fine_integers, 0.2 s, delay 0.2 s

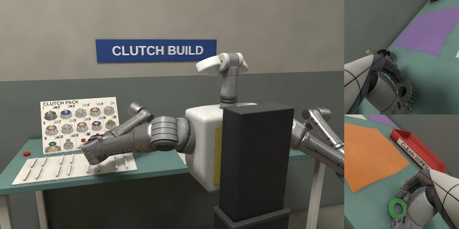R 296 -618 19, 2 0 -100, 99 14 2, 43, tips 13 17 134, 26 77 136, 7 77 136, -11 46 60. L 674 134 33, 1 -1 -100, -82 57 -2, 48, tips 13 -18 134, 26 -82 135, 7 -83 135, -11 -47 60. Base. Camera -757 542 564, 90 -36 -25, -37 -93 0
29598,-61801,1891,20533,23634,231,4350,1311,1723,13401,2565,7660,13552,691,7727,13558,-1067,4643,6019,67351,13370,3300,-14453,27816,-223,4804,1331,-1832,13378,2583,-8217,13548,701,-8296,13543,-1081,-4698,6031,0,0,0

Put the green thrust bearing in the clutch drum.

29488,-61789,2752,20528,23629,234,2868,1388,2681,13299,2564,7258,13452,679,7323,13369,-1066,4647,6011,67331,13387,3391,-14451,27812,-228,3348,1231,-5234,12474,2382,-6476,13126,632,-6593,13087,-1080,-4706,6033,0,0,0
